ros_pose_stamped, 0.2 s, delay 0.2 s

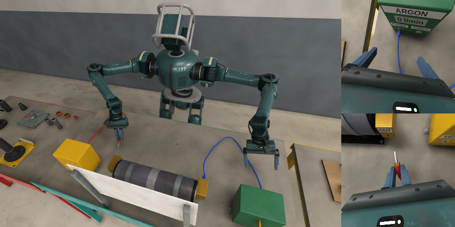R 531 -199 124, 40 12 -91, 28 -96 0, 14. L 511 538 158, 42 25 -87, 3 -97 -26, 110. Base. Camera 988 319 918, -65 -27 -71, -31 95 -7
right_pose: {position: {x: 0.5307, y: -0.1985, z: 0.1243}, orientation: {x: -0.967, y: -0.139, z: -0.210, w: 0.032}}
right_gripper: {position: 0.0141}
left_pose: {position: {x: 0.5115, y: 0.5379, z: 0.1576}, orientation: {x: -0.967, y: 0.012, z: -0.216, w: 0.132}}
left_gripper: {position: 0.1096}
base: {forward: 0.0000, left: 0.0000, turn_left: 0.000}

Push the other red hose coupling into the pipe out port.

right_pose: {position: {x: 0.5525, y: -0.1507, z: 0.0945}, orientation: {x: -0.977, y: -0.027, z: -0.209, w: 0.007}}
right_gripper: {position: 0.0000}
left_pose: {position: {x: 0.5115, y: 0.5380, z: 0.1573}, orientation: {x: -0.968, y: 0.012, z: -0.216, w: 0.131}}
base: {forward: -0.0001, left: 0.0000, turn_left: 0.000}
